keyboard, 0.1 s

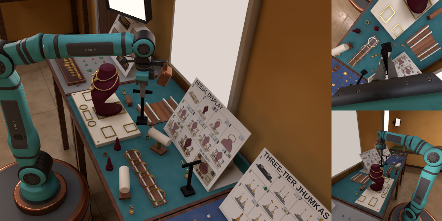R -43 843 1223, 0 100 0, 5 0 100, 8. Camera 1125, 4 60 80, 100 -6 0

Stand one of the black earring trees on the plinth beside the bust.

> a8 f5 w12 e7 x7
